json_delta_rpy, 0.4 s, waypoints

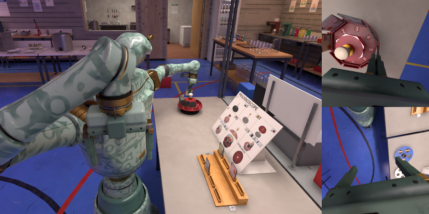R 323 -374 420, 2 0 -100, 85 53 2, 110. L 148 785 127, -11 -5 -99, -47 89 0, 3. Base. Camera 545 -661 715, -37 82 -44, 91 41 0

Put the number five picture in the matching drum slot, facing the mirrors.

{"right": {"position": {"x": 0.0, "y": -0.2, "z": -0.1}, "rotation": {"roll": -0.1, "pitch": 0.0, "yaw": 0.2}}, "left": {"position": {"x": -0.8, "y": 0.2, "z": -5.0}, "rotation": {"roll": 0.1, "pitch": -0.2, "yaw": -0.2}, "grip": 0.00}, "base": {"forward": 0.3, "left": -0.5, "turn_left": 0.0}}
